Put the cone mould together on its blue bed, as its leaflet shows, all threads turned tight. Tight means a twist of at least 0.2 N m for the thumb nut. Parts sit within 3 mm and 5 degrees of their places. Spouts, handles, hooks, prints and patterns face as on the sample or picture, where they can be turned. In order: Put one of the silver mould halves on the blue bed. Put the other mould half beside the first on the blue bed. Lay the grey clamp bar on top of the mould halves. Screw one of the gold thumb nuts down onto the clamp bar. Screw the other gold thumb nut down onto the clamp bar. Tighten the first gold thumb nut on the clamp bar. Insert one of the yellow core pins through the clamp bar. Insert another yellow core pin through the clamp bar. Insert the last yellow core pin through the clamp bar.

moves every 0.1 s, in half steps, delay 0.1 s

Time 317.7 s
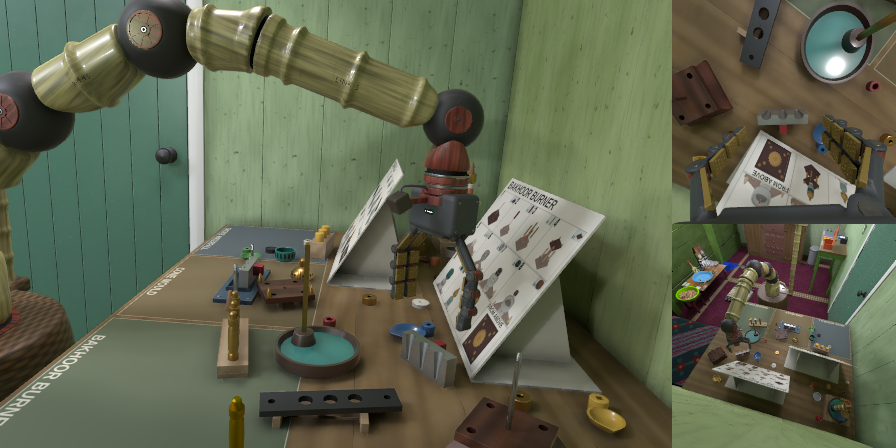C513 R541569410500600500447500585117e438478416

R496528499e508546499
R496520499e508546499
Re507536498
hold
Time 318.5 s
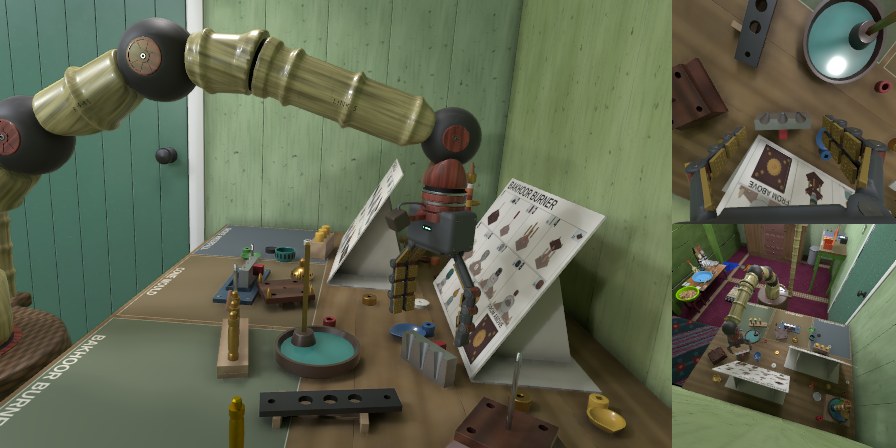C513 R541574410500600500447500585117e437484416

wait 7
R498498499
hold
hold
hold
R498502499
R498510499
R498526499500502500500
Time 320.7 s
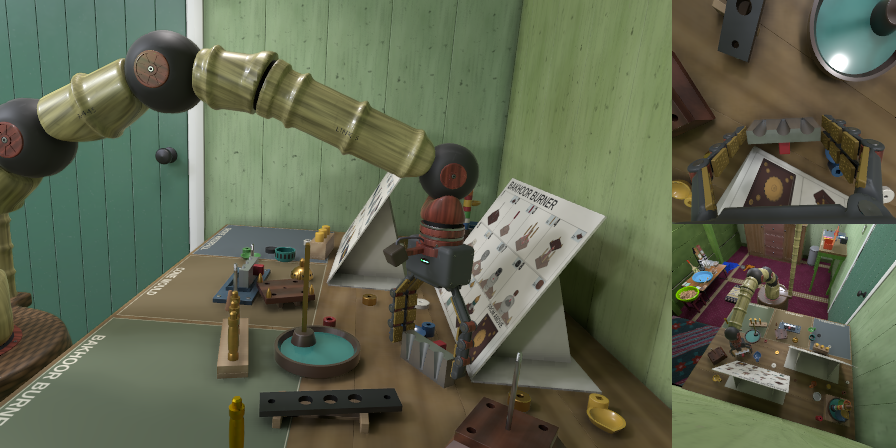C513 R542586410500600500448500586111e440488416

hold
hold
hold
hold
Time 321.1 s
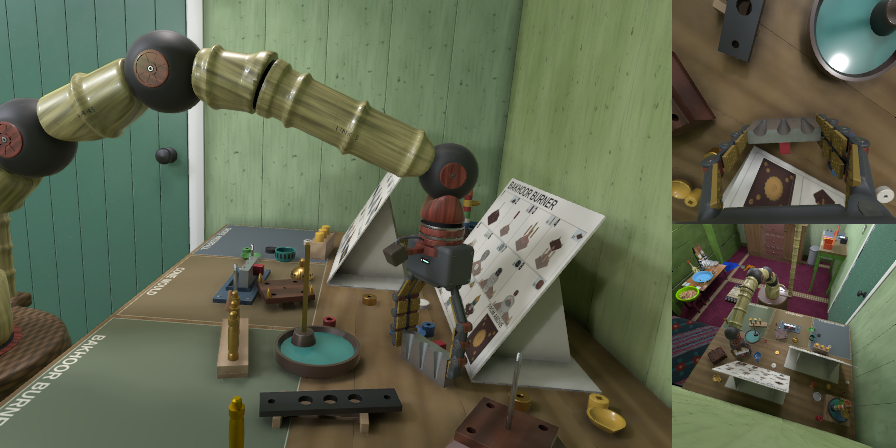C513 R542585410500600500448500586100e440487416

R497496497
R498492499
R497476500500498500500
R495458503500496500500
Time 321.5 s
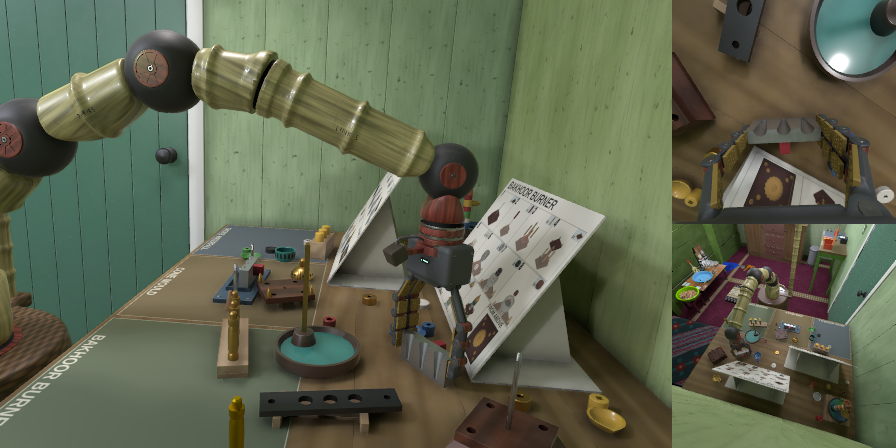C513 R542585410500600500448500586100e440487416

R487440518498486499500
R477436533500476500500
R472442545500468500500
R470456548500462500500
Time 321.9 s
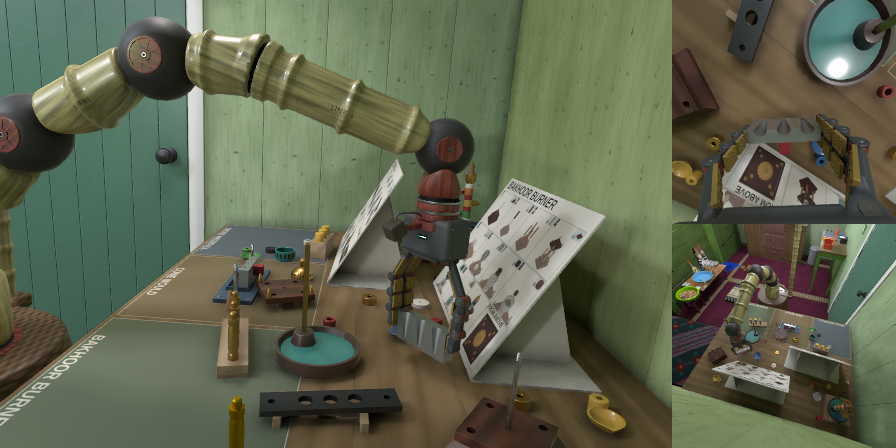C513 R539574415500600500438500578100e434480419

R467466551500460500500
R466470550502462501500
R464474551502462501500
R466476550502462501500
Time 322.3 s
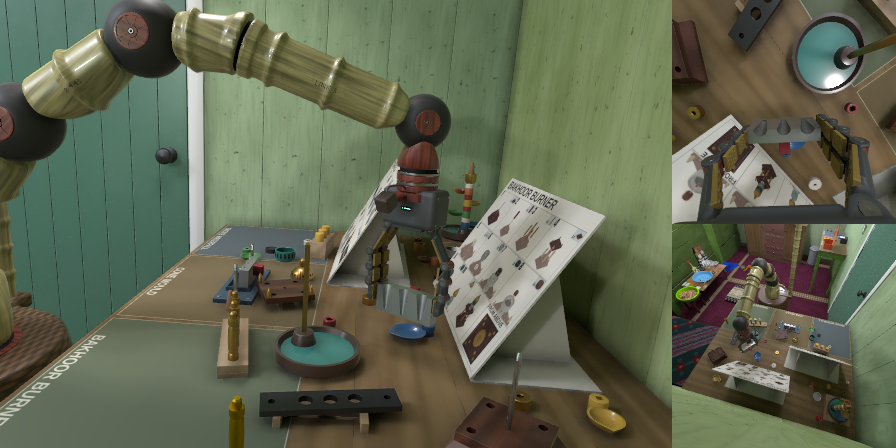C513 R533568425501600500420501560100e430475423

R464476551500462500500
R463478550500462500500
R459480552502460501500
R459484552502460501500
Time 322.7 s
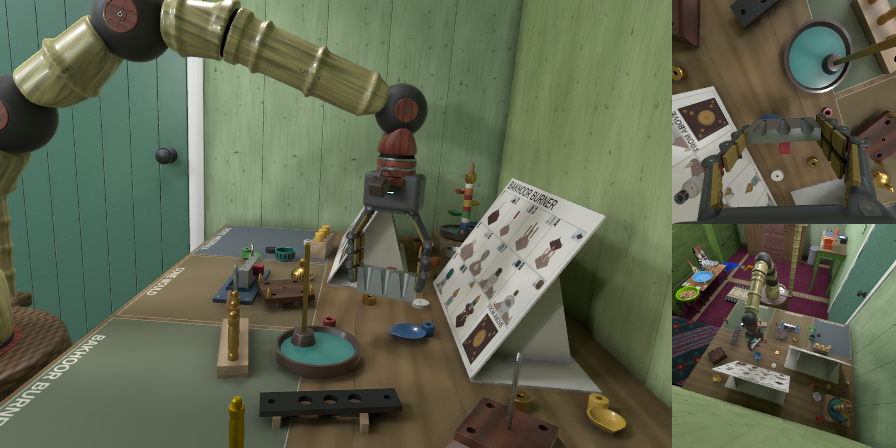C513 R526564436501600500406501535100e423469427

R460484550502462501500
R457484547500462500500
R455484546500462500500
R454486548503462500500
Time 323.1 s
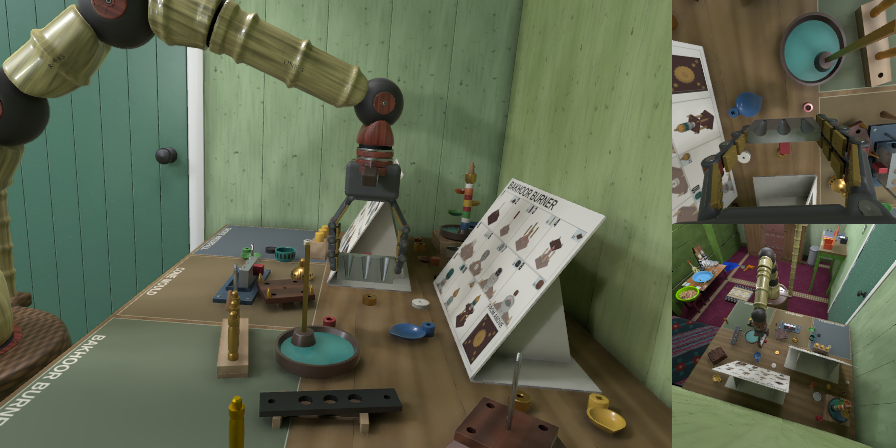C513 R517562447500600500400500506100e416464432

R453488546502462501500
R452490544502460501500
R451490542500460500500
R449490541502462501500
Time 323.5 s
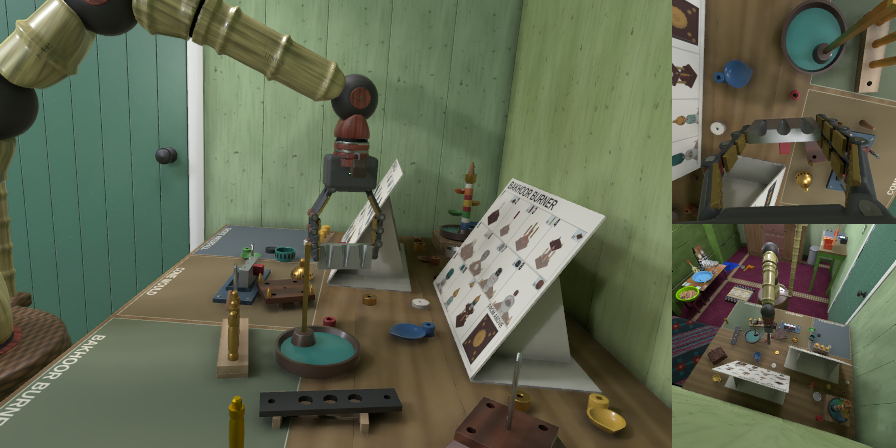C513 R508560457500600500403500478100e409460435

R448490540502462501500
R446492538502462501500
R445494537500462500500
R443494536500462500500
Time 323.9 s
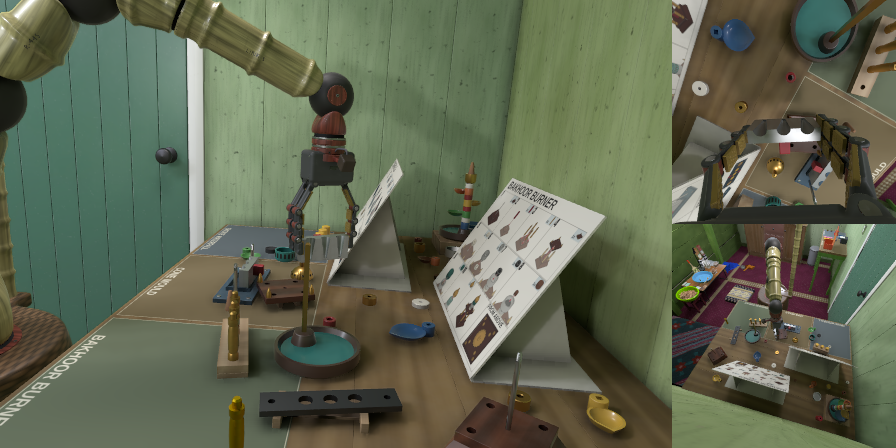C513 R496560467500600500415500448100e399455438

R442494534502462501500
R443496533502462501500
R442498532502460501500
R441500529500460500500
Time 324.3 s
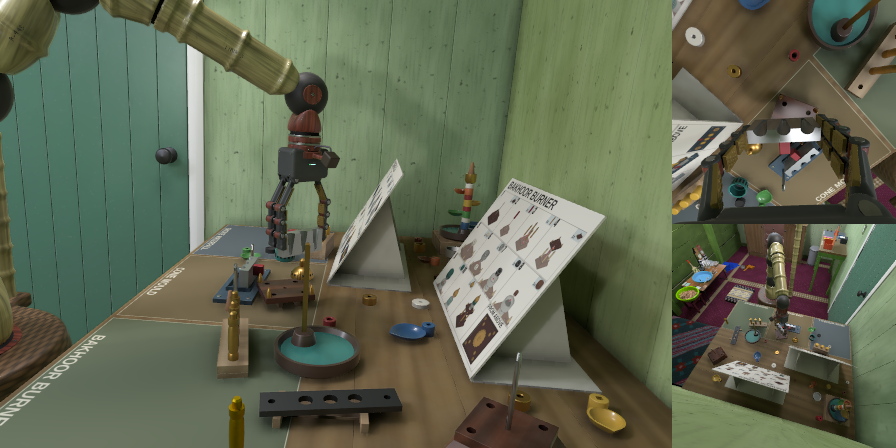C513 R485560474500600500430500428100e393452438

R441500529500462500500
R441500529502462501500
R440502528502462501500
R438506526502462501500
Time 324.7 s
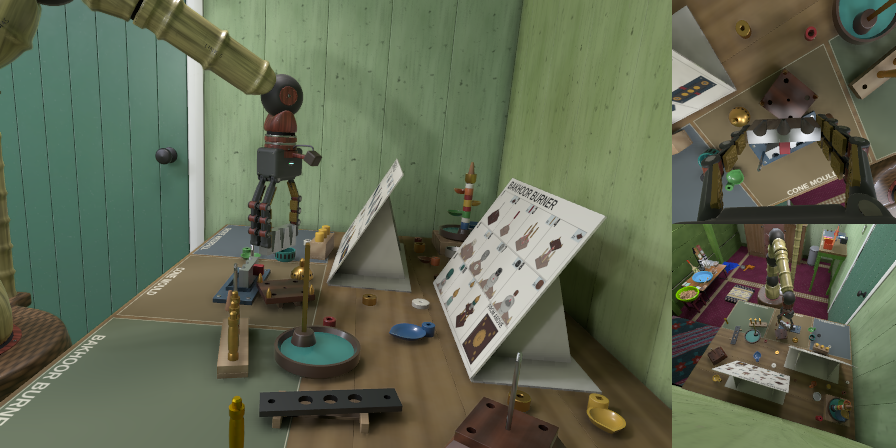C513 R471561481500600500458500409100e384449439

R440508525500462500500
R440510525500462500500
R440518525502466501500
R444524523502472501500
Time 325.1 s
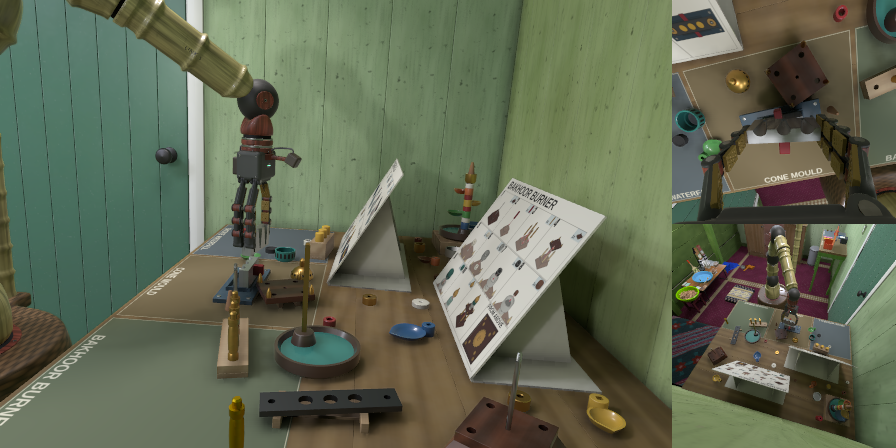C513 R459564487500600500484500401100e377448439

R460528513500484503500
R479524506500494500500
R494514500
R498502499
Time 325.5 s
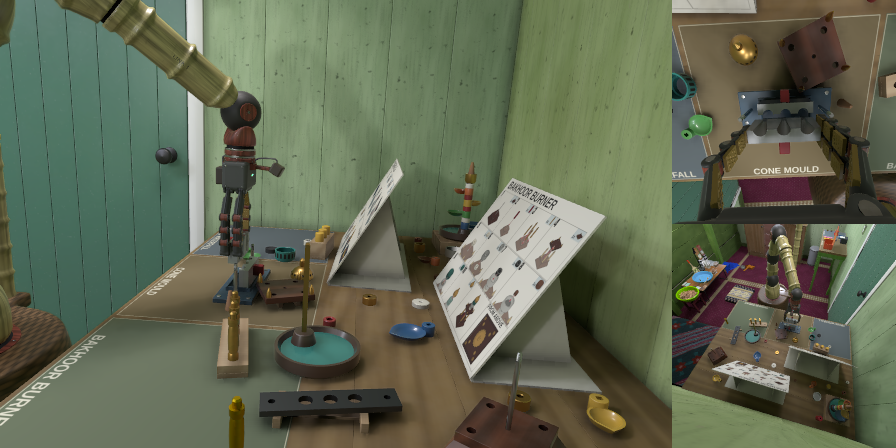C513 R452570490500600500495500400100e377448440

R497496497
hold
hold
hold
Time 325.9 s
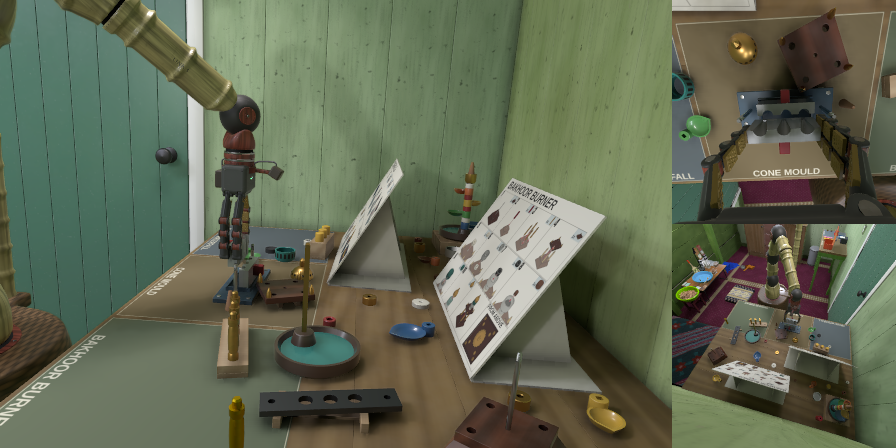C513 R452571490500600500495500400100e377448440

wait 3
R498498496
R500502494
R499510492
R501516490
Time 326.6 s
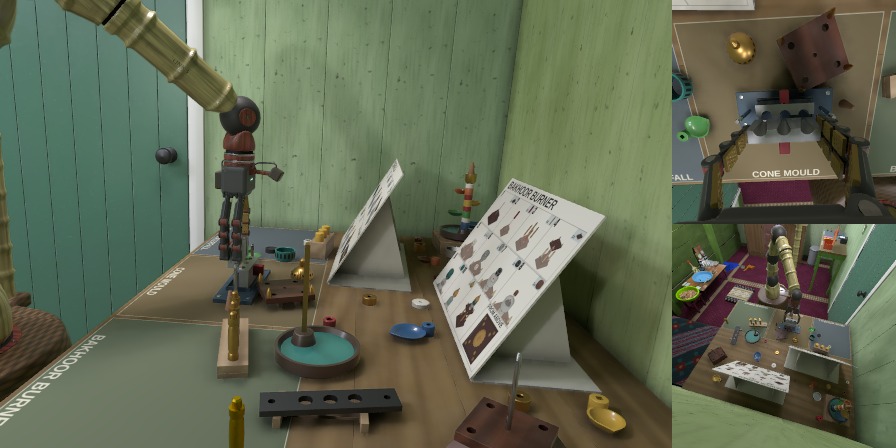C513 R452572490500600500495500400100e377448440

R499520492
R501518496
R501518498
R502516501
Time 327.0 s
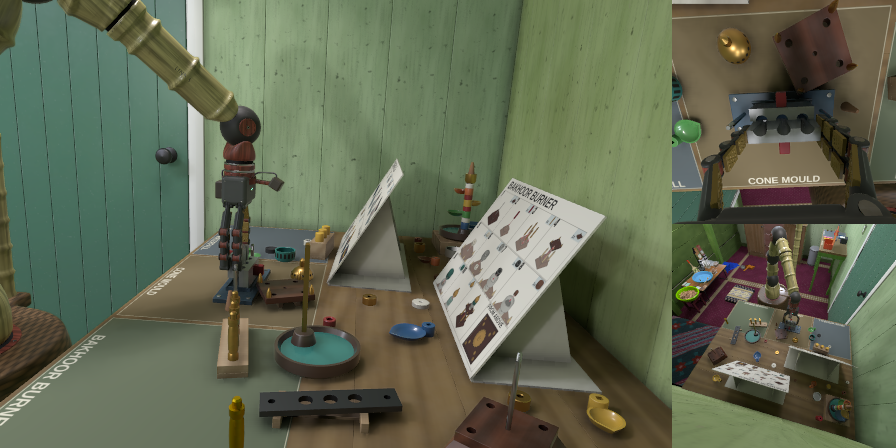C513 R453577489500600500495500400100e379449441

R500516500
R500514500
R498514499
R498510499
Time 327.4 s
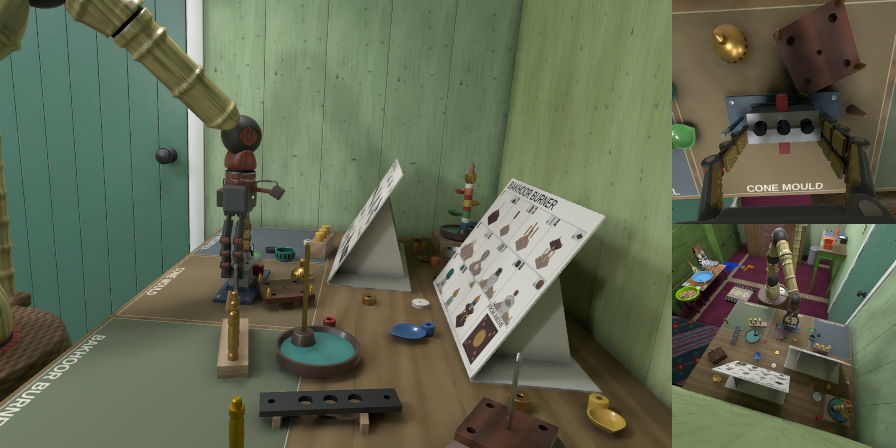C513 R453581489500600500495500400100e381451442

R498506499
R498500499
hold
hold
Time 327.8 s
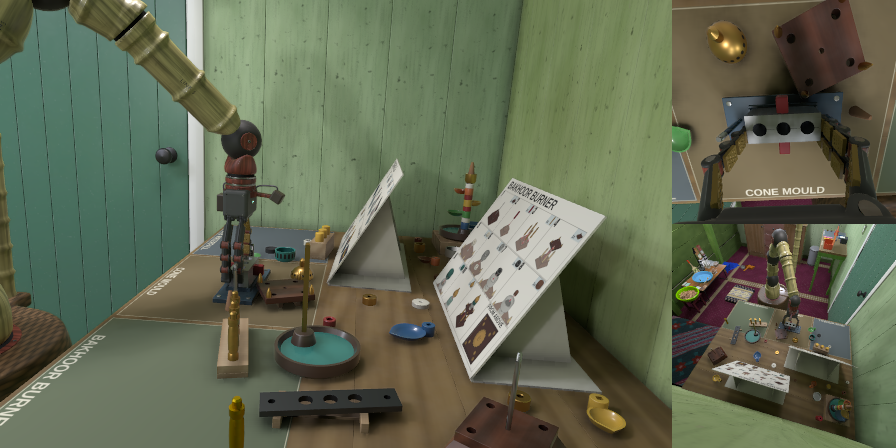C513 R453583489500600500495500400100e382451443

R498498499500500500510
R498498499500500500505
hold
hold
hold
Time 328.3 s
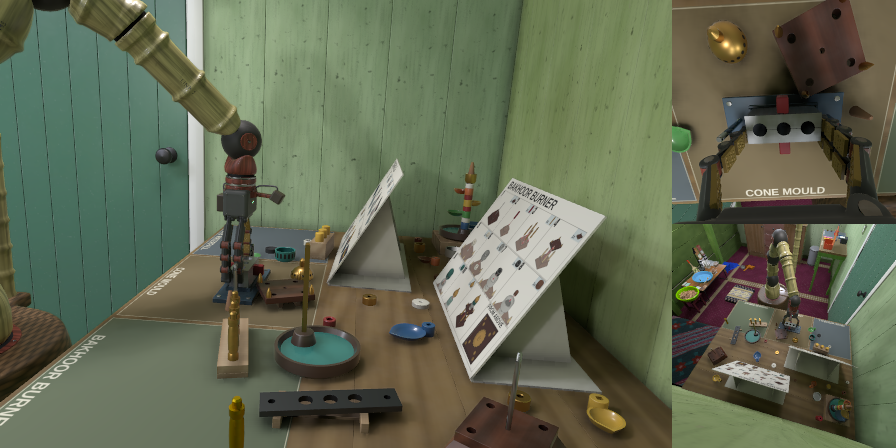C513 R453583489500600500495500400105e383451443

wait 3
R497494497
R497490497
R498478499
R498462499
